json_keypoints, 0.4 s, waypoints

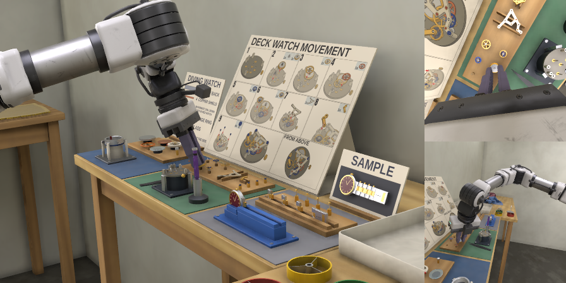R 722 279 871, 30 -20 -93, -55 -83 0, 12. Base. Camera 369 -1132 1281, 26 93 -25, 96 -28 -5
{"arm": {"points": [686.2, 303.2, 983.4, 730.8, 292.6, 871.4, 713.1, 265.9, 871.5]}, "base": [0.0, 0.0, 0.000]}

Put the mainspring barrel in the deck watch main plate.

{"arm": {"points": [686.4, 303.4, 978.4, 727.5, 287.6, 866.3, 716.5, 270.9, 866.4]}}
